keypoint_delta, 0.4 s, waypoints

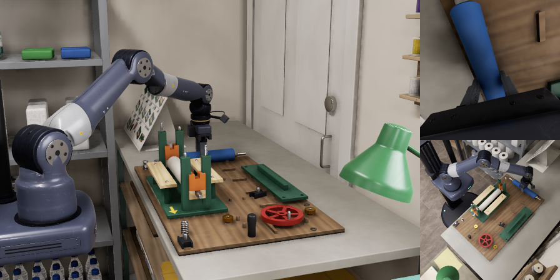R -36 498 1728, 0 100 0, 28 0 -96, 43. Base. Camera 1415, 0 25 97, 100 1 0

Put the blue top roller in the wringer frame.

R501482501501501490496500507 B500500500
